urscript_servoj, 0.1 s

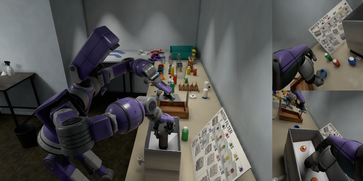R joints 144 55 -112 116 93 -50 21, 494 -129 253, 0 0 -100, 76 65 0, 46, tips 15 16 124, 24 77 125, 6 77 125, -10 40 66. L joints 119 65 -84 123 68 -73 52, 496 201 234, 0 1 -100, -99 17 0, 23, tips 17 -20 106, 17 -73 108, 6 -44 74, -10 -40 66. Torso joints 435. Base. Camera 507 -847 818, -16 89 -43, 99 16 -4
servoj([2.5160, 0.9654, -1.9551, 2.0251, 1.6149, -0.8713, 0.3737]) # right
rq_move(134) # right
set_thumb([0.015, 0.016, 0.124]) # right
set_index([0.024, 0.077, 0.125]) # right
set_middle([0.006, 0.077, 0.125]) # right
set_ring([-0.010, 0.040, 0.066]) # right
servoj([2.0815, 1.1272, -1.4711, 2.1449, 1.1863, -1.2723, 0.8991]) # left
rq_move(193) # left
set_thumb([0.017, -0.020, 0.106]) # left
set_index([0.017, -0.073, 0.108]) # left
set_middle([0.006, -0.044, 0.074]) # left
set_ring([-0.010, -0.040, 0.066]) # left
set_torso([0.435])
set_base([0.000, 0.000, 0.0000])

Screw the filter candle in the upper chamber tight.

servoj([2.4122, 0.9549, -1.8644, 1.8690, 1.9562, -0.9103, -0.2654]) # right
rq_move(136) # right
set_index([0.024, 0.076, 0.125]) # right
servoj([2.0791, 1.1259, -1.4729, 2.1427, 1.1846, -1.2706, 0.8987]) # left
rq_move(192) # left
set_index([0.017, -0.074, 0.108]) # left
set_middle([0.006, -0.044, 0.073]) # left
set_base([0.000, 0.000, -0.0001])
